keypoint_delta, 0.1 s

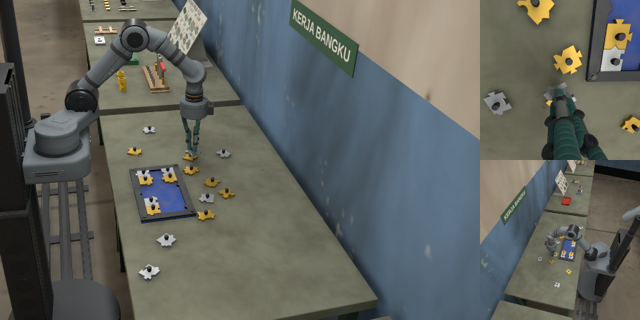R -112 1007 1739, 0 100 1, -50 1 -87, 12. Base. Camera 1074, 3 52 86, 100 -6 0

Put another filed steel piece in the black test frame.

R480500445498500486503500511 B500500500
